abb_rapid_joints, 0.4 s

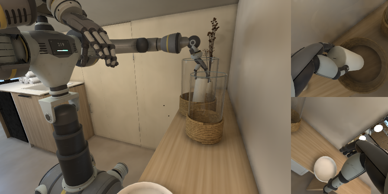R joints 88 51 -60 132 69 -103 72, 445 -144 1264, 0 0 -100, 100 0 0, 81, tips 13 -10 103, 18 89 104, 3 90 105, -11 90 102, -24 88 86. L joints 92 51 -92 51 88 -73 9, 628 455 1114, -35 -4 -93, -93 -13 36, 62, tips 22 -34 102, 20 -111 91, 2 -106 102, -15 -94 101, -29 -99 77. Torso joints 338. Camera 704 -422 1285, -41 86 -31, 91 42 -6
T_ROB_R: MoveAbsJ [88.3,50.5,-60.5,131.6,69.4,-103.2,72.1], vmax, fine, tool0;
T_ROB_R: g_MoveTo 80.6;
T_ROB_R: Set_thumb [12.5,-10.4,103.3];
T_ROB_R: Set_index [17.8,89.0,104.3];
T_ROB_R: Set_middle [3.3,89.6,105.3];
T_ROB_R: Set_ring [-10.6,89.9,102.2];
T_ROB_R: Set_little [-23.7,87.8,85.8];
T_ROB_L: MoveAbsJ [91.9,50.7,-92.2,51.1,88.5,-73.0,8.7], vmax, fine, tool0;
T_ROB_L: g_MoveTo 62.1;
T_ROB_L: Set_thumb [22.1,-34.2,102.4];
T_ROB_L: Set_index [19.7,-111.2,91.3];
T_ROB_L: Set_middle [1.9,-106.5,101.8];
T_ROB_L: Set_ring [-14.8,-94.5,100.7];
T_ROB_L: Set_little [-29.4,-99.0,77.1];
Set_torso [338.0];

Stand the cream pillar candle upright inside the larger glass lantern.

T_ROB_R: MoveAbsJ [88.3,50.6,-60.5,131.7,69.4,-103.2,72.1], vmax, fine, tool0;
T_ROB_L: MoveAbsJ [87.6,50.4,-92.4,50.7,88.6,-68.2,8.8], vmax, fine, tool0;
T_ROB_L: g_MoveTo 47.6;
T_ROB_L: Set_thumb [19.7,-60.0,86.9];
T_ROB_L: Set_index [18.8,-106.6,94.9];
T_ROB_L: Set_middle [3.3,-97.8,105.5];
T_ROB_L: Set_ring [-10.4,-83.9,103.8];
T_ROB_L: Set_little [-29.5,-98.9,77.1];
